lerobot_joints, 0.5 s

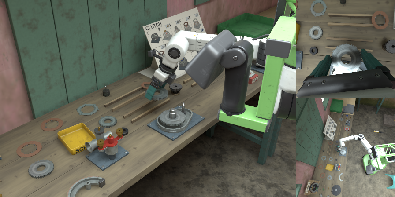R joints 78 82 -90 87 -103 66 14, 856 -275 940, 41 -2 -91, -5 -100 0, 93. Torso joints 406. Base. Camera 329 759 1625, 41 -75 -53, -88 -47 -2
{"j1.pos": 77.7, "j2.pos": 82.3, "j3.pos": -89.8, "j4.pos": 87.3, "j5.pos": -103.5, "j6.pos": 66.5, "j7.pos": 13.7, "grip.pos": 99, "t1.pos": 406.2, "forward.pos": 0.0, "left.pos": 0.0, "turn_left.pos": 0.0}

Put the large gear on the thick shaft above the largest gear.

{"j1.pos": 82.1, "j2.pos": 82.3, "j3.pos": -90.3, "j4.pos": 94.1, "j5.pos": -102.2, "j6.pos": 66.7, "j7.pos": 10.9, "grip.pos": 57, "t1.pos": 406.4, "forward.pos": 0.0, "left.pos": -0.3, "turn_left.pos": 0.0}
